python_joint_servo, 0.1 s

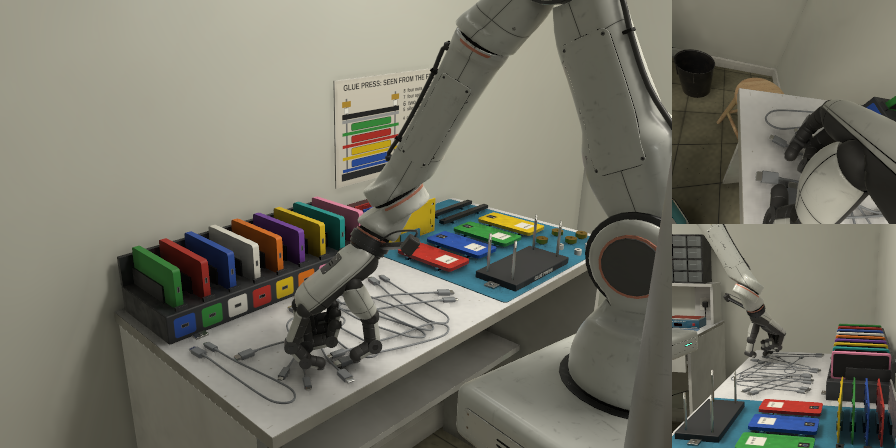R joints -13 17 133 -107 -38 84, 423 207 15, -17 -4 -99, 39 91 -10, 22, tips 23 36 155, 24 97 157, 9 62 105, -14 57 94, -31 56 84. Torso joints 518. Base. Camera -317 684 572, 79 -51 -34, -55 -84 -2
arm.servo_j([-0.227, 0.290, 2.314, -1.874, -0.667, 1.469])
arm.gripper.move(0.022)
arm.move_thumb(0.023, 0.036, 0.155)
arm.move_index(0.024, 0.097, 0.157)
arm.move_middle(0.009, 0.062, 0.105)
arm.move_ring(-0.014, 0.057, 0.094)
arm.move_little(-0.031, 0.056, 0.084)
torso.move(0.518)
base.move(0.000, 0.000, 0.000)

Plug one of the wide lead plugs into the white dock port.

arm.servo_j([-0.212, 0.309, 2.301, -1.864, -0.714, 1.426])
arm.gripper.move(0.017)
arm.move_thumb(0.024, 0.040, 0.154)
arm.move_index(0.025, 0.094, 0.156)
arm.move_middle(0.009, 0.063, 0.105)
arm.move_little(-0.030, 0.056, 0.084)
